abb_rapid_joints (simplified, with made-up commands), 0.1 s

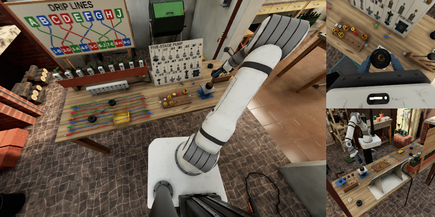R joints 36 38 88 33 56 75, 607 -276 244, 29 35 -89, 77 -64 0, 56. Torso joints 532. Base. Camera -8 146 788, 52 -3 -85, -5 -100 0
MoveAbsJ [36.3,38.3,88.2,32.9,56.4,74.5], v10, fine, tool0;
g_MoveTo 55.6;
Set_torso [532.2];
Set_base [0.0,0.0,0.0];

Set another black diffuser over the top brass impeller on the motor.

MoveAbsJ [36.3,41.1,89.5,34.7,52.8,71.5], v200, fine, tool0;
g_MoveTo 51.1;
